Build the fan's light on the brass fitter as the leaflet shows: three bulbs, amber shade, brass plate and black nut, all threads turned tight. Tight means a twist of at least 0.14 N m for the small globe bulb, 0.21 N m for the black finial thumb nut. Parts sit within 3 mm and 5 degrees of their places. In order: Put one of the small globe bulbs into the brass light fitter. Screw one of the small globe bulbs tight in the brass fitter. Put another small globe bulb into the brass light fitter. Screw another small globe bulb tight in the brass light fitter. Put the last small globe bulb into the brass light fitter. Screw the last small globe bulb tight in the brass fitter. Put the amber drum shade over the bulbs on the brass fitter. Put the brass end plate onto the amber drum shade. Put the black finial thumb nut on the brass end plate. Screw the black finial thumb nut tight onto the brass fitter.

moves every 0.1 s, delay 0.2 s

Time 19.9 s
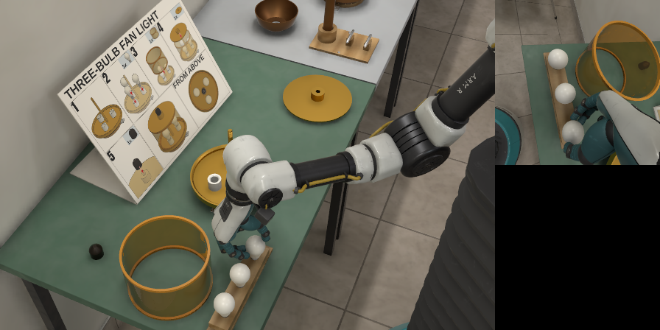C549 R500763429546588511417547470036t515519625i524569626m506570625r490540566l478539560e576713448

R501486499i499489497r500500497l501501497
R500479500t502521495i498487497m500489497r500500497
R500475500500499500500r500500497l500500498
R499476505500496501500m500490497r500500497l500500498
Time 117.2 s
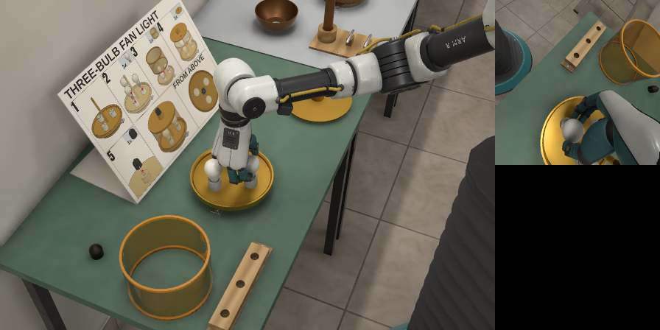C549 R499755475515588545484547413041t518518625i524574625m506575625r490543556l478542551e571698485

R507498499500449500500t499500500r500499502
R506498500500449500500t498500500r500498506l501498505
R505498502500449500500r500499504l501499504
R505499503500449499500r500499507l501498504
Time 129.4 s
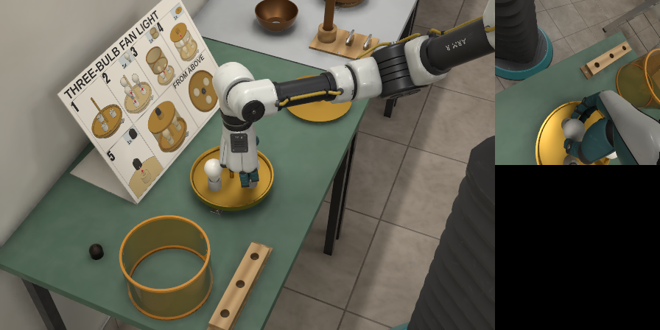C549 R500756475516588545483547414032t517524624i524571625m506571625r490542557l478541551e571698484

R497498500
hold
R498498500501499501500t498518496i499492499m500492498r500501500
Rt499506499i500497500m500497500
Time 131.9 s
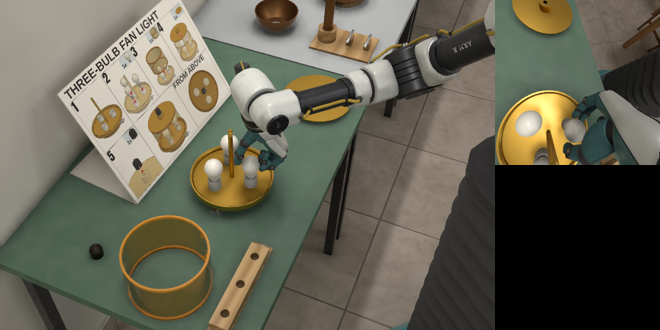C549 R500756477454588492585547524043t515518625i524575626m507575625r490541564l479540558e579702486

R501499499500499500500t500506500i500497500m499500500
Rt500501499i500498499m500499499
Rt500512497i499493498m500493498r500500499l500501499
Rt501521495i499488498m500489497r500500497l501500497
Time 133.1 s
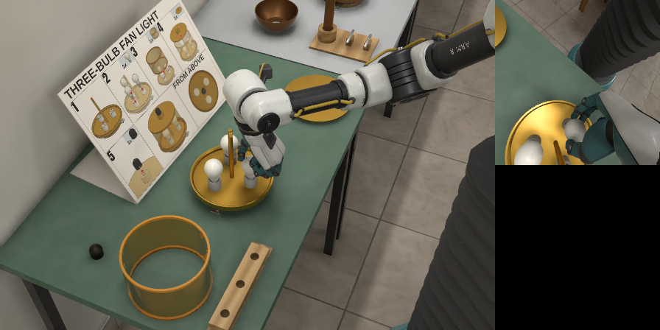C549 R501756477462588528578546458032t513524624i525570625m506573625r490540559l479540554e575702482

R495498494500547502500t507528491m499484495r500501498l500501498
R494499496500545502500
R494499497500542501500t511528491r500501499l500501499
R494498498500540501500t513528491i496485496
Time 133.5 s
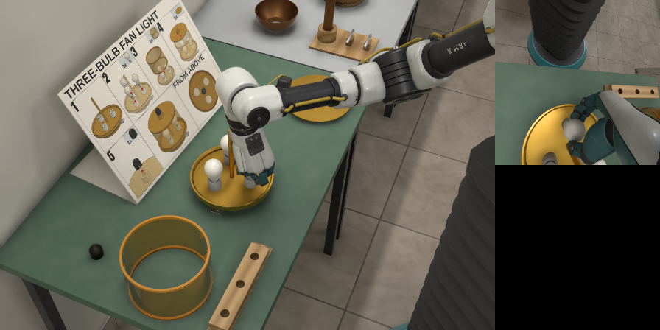C549 R500756476487588546536547420031t508525624i526570625m507572625r490541557l478541552e572700482

R496499500500540501500t515528491i496484496m499487496r499501499
R498499502500540501500
R500499502500538500500t516527491i497483495m500492498r500501499
R503499501501525500500i497481494m500495498
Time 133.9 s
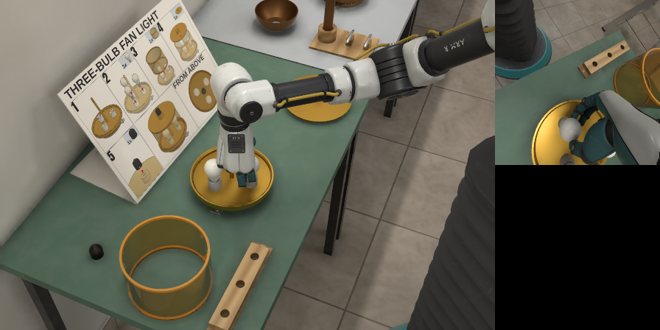C549 R498756475513588545486547413025t508527623i525571626m506565624r490542556l478542551e571698484

hold
Rt518524491
hold
R507501499500500499500t514518494i497486496m500497499
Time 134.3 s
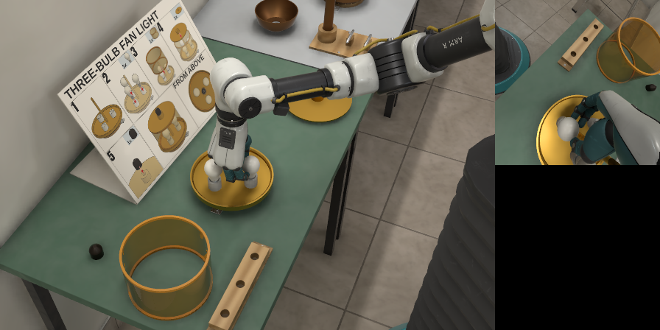C549 R497755476522588542467547418022t508530623i524570625m506564623r490543556l478542551e571698485

Rt505506499i499495499m500499500
Rt500499500i500501500m500501500
Rt500497500i501503500m500504500
R507499499t502495500i500505500m500505500
R505490500t507489501i500509500m500511501r500498504l501498502
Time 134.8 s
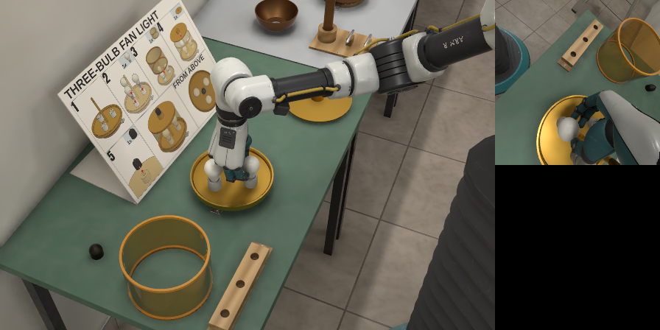C549 R498755475522588541467547418026t505527622i524572625m506566623r490543556l478542551e571698485

R502482500500502500500t510489502i500507500m501512502l501497503
R498482498500509500500t507492501i500501500m501509501r500498507l500498505
R494488494500518500500t503498501m500502501
R488492490500527501500t501501500m500498500r500500504l500500503
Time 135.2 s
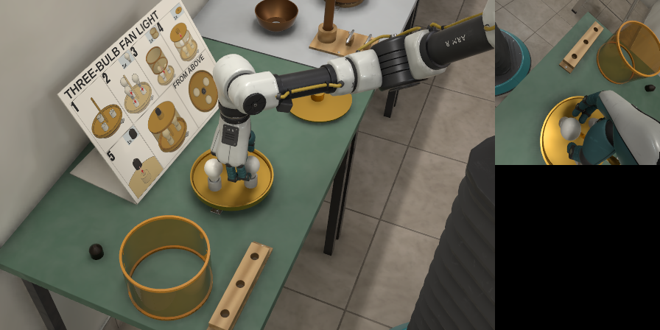C549 R499751475524588541465547419047t513516624i524580625m506578625r490541559l479539554e571696488

R484495487500533501500r500500502
R482496484500537501500t500501500r500500502l501500502
R481497483501540501500r500500502
R480497482501543502500l500500502
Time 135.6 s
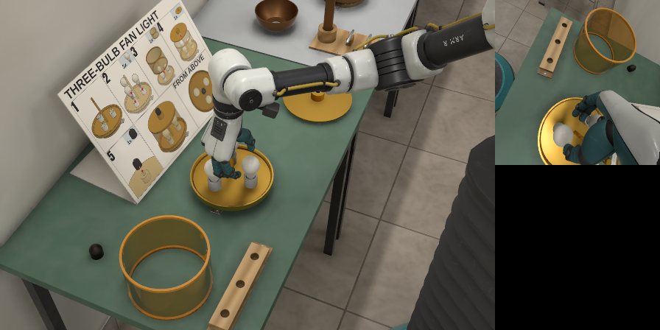C549 R493749471538588528435546440046t515516624i524577625m506577625r490540564l478539557e568697482

R479497481501545502500
R479497480501548502500l500500501
R478496479502551502500
R479494479502553501500
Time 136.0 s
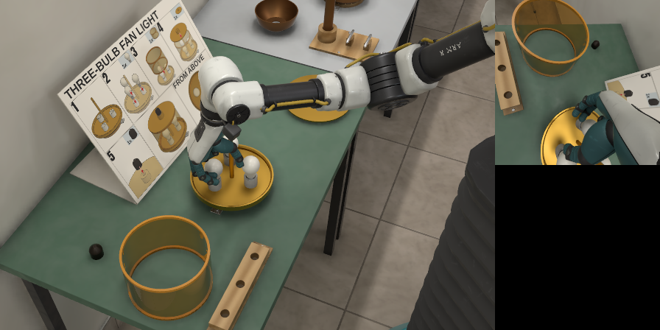C549 R485748462545589501411545492045t515517624i524577625m506577625r490540566l478539559e563700471

R479493479502553501500
R480492479502553501500
R481492478502553501500
R481492478503553500500
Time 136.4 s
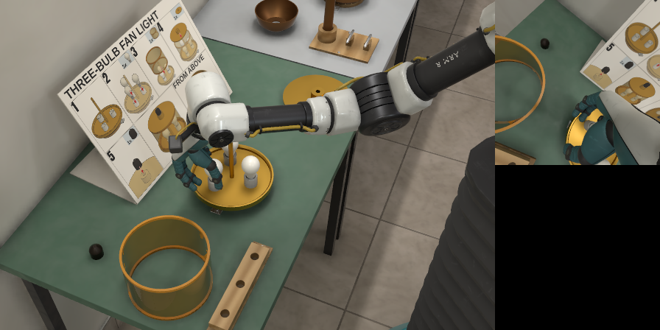C549 R475746452533590471431544557045t515517624i524577625m506577625r490540566l479539560e556700456

R483493478503551500500
R485494480502545500500
R488498484501536500500
R493504491501522500500
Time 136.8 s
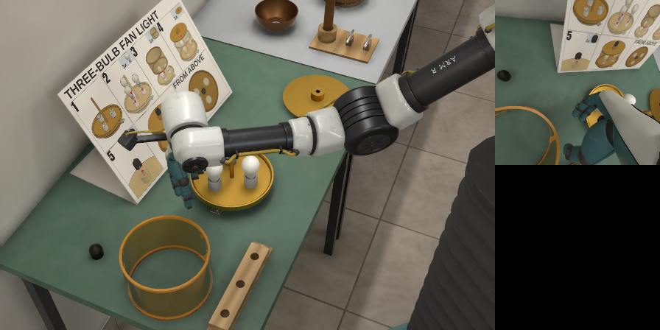C549 R465744443505591459489541591045t515517624i524577625m506577625r490540566l479539560e547691440

R498509496501511500500
R501507499
hold
hold
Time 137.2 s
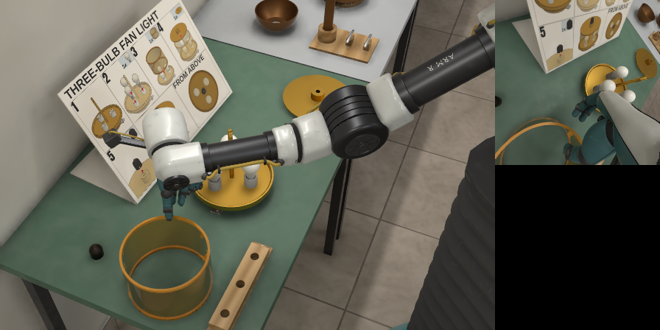C549 R462747439494592461516540590045t515517624i524577625m506577625r490540566l479539560e543686436

hold
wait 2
R502498500
R503497500
hold
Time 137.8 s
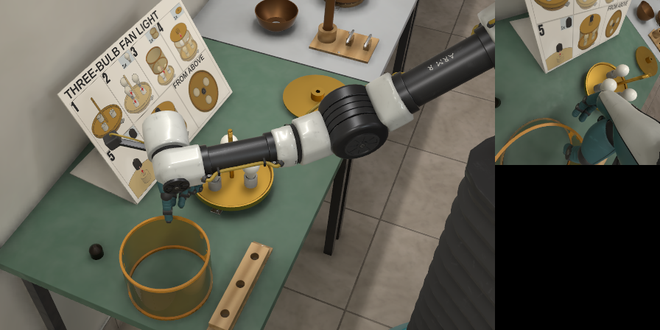C549 R462747439494592461516540590045t515517624i524577625m506577625r490540566l479539560e543686436

hold
hold
R502501500t500505500i500495500m500496500
R503504499499500501500
R503507499i500495500m500496500
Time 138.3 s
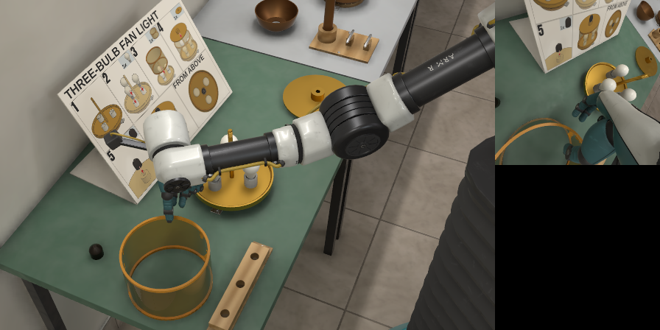C549 R462747440494592461516540590043t515518624i524576625m506576625r490540566l479539560e543686436

R503508500t500504500i500495500m500496500
R502508499i500495500m500496500
R502510499t500504500i500495500m500496500
R501509499t500504500i500495500m500496500
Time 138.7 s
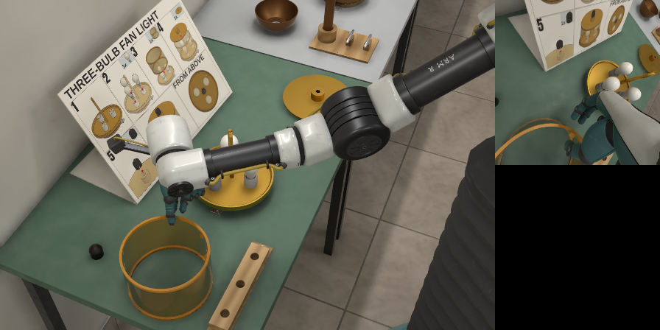C549 R463752440493591460516541590031t515523624i524569625m506570625r490540566l479539560e544687436

R502508500t500504500i500495500m500496500
R502507500t500504500i500495500m500496500
R502505500t500504500i500495500m500496500
R501502499t500504500i500495500m500496500
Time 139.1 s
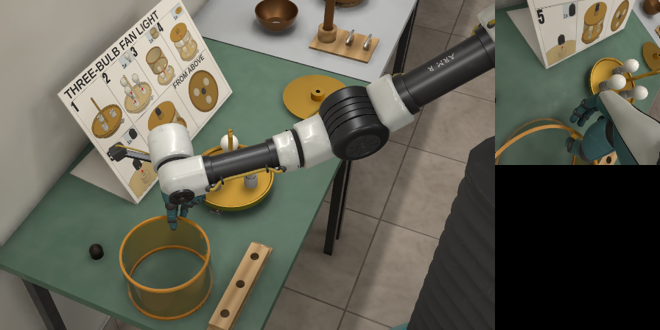C549 R463756439493591460516541590021t515527624i524563625m506565625r490540566l479539560e543686435

Rt500504500i499494500m500496500
Rt500504500i499494500m500496500
Rt500504500i500494500m500496500
Rt500504500i500494500m500495500
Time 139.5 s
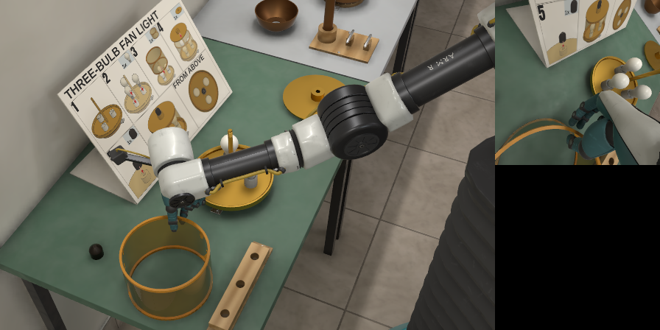C549 R463757439493591460515541590011t515532624i524556626m506560625r490540566l479539560e542685434

Rt500504500i500499499m500495500
Rt500505500m500495500
Rt499500500m500495500
Rt500504498i499496499m500500499
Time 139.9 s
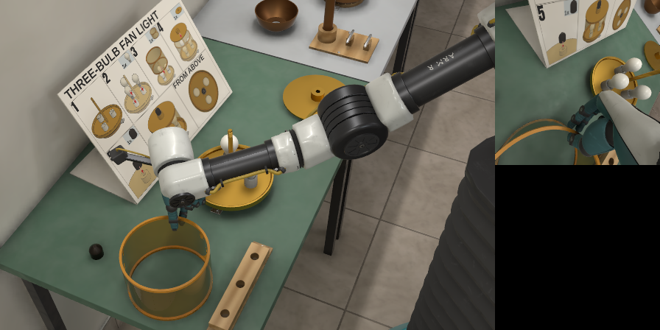C549 R463757439493591460515541590003t515535625i524554626m506554625r490540566l479539560e542685434

R502496500t501509497i499492499m500498498r500500498l500500498
R502489500t502515495i498491498m499495497r500500497l501500497
R502480500t501515495i498490496m499494497
R502471500t501515495i497490496r500500497l501501497
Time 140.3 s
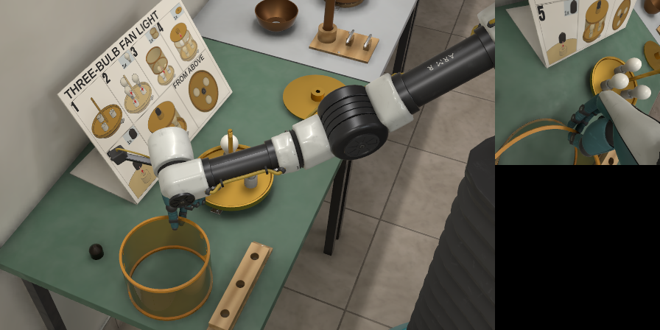C549 R463756439493591460516541590001t516537624i524553626m506553624r490540564l479539558e543686435

R502467500r500500497
R501470500l500500498
R501478499r500500497l500500498
R501487499
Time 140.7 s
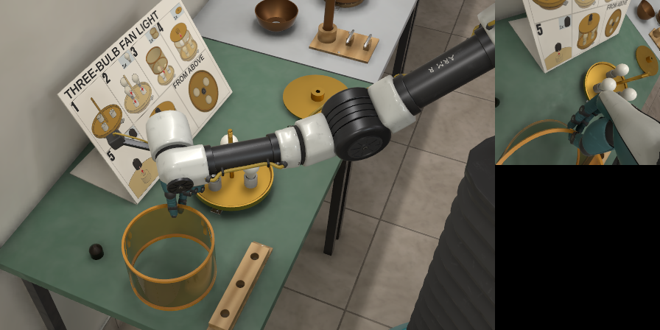C549 R463745440493592460515540590000t515537624i524552626m506553624r490540561l479540555e544688437

Rr500501497l500501498
hold
hold
R500486503498487500500t503515495r499501498l500501499
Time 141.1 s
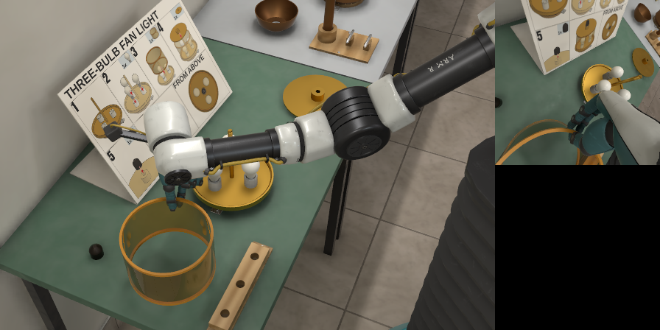C549 R463742439493592460515540590000t515537624i524552626m506553624r491541558l479540552e544688437

R499475508498473500500
R497466520499464501500
R496463531499462500500
R494459537499466500500
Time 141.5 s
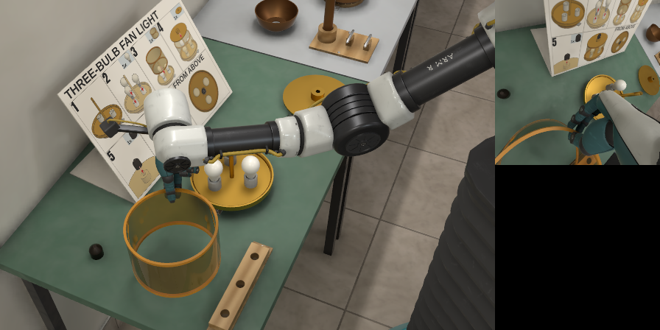C549 R462734443506591459486541590000t515537624i524552626m506553624r490542556l478541551e544689442

R496458537499471500500
R499456535499475500500
R502456534499478500500
R507461537499481500500
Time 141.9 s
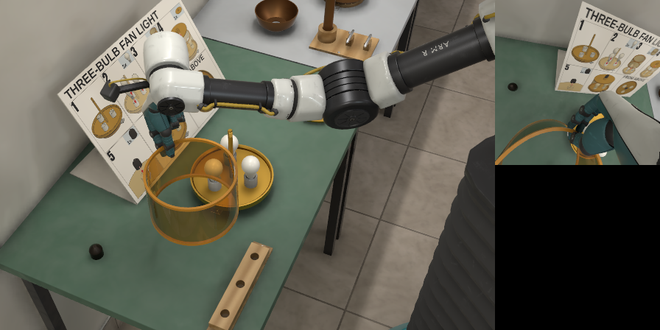C549 R460718459523591466448541575000t515538624i524552626m506553624r490542556l478541551e541683454

R511468541500482500500
R515482543500482499500
R517498541499480499500
R515518531499477500500
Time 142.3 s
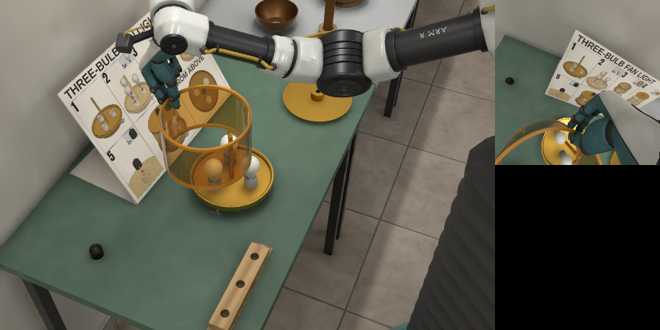C549 R464706476532591474430541558000t515538624i524552626m506553624r490542556l478541551e543679469

R511534519500475500500
R506545508500482499500
R502549501500492500500
R501550498
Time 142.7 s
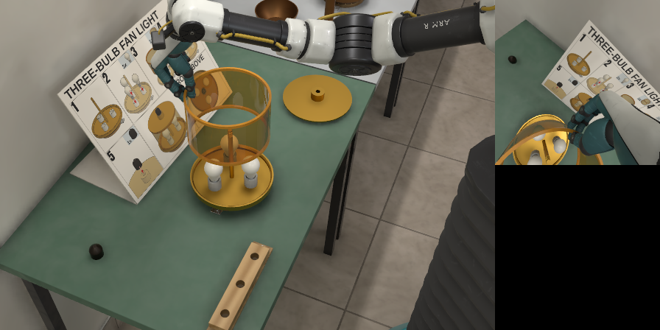C549 R469719487539591485415542533000t515538624i524552626m506554624r490542556l478541551e549682479

R502546498
R502536499
R502526499
R502512499
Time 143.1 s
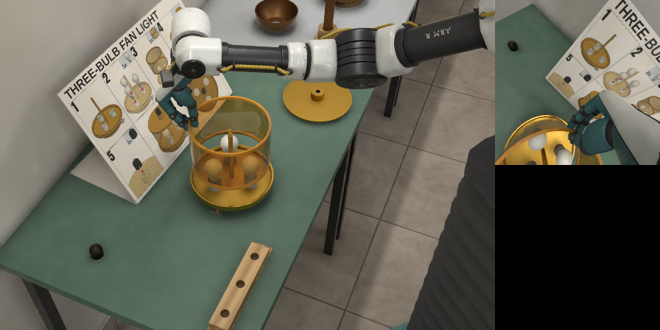C549 R468739486539591485415542531000t515538624i524552626m506554624r490542556l478541551e551687475

R502503499t502514495i498490496m500494498r500501499
hold
R502496499500500499500
R502496499
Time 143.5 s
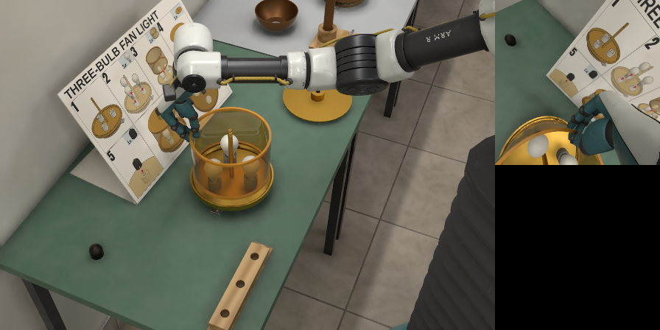C549 R468743486538591485414541531000t515538624i525552626m506553625r490543556l478541551e551688474

hold
hold
R502496499501500499500
R501495499502500499500
